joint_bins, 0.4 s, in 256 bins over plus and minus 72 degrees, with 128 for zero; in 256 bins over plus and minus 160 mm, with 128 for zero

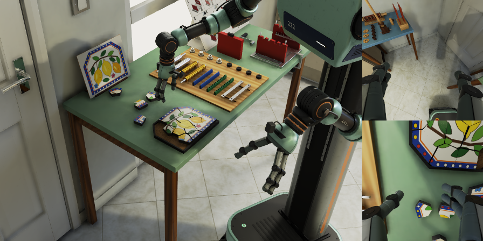R joints -9 42 91 42 -81 -30, 369 -471 63, 0 1 -100, 86 51 0, 77, tips 0 -48 145, 12 46 147, -12 46 147. L joints -11 6 140 3 -83 89, 470 248 299, 71 1 -70, -6 -100 -8, 126, tips 0 75 145, 12 -74 147, -12 -74 147. Torso joints 859. Base. Camera 1039 883 1130, -37 -68 -63, -88 47 2

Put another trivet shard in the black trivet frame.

142 129 106 130 130 167 157 128 128 128 128 128 128 128 128 128 128 128 128 128 128 128 255 128 128 128 128 128 128 128 128 128 128 128 128 128
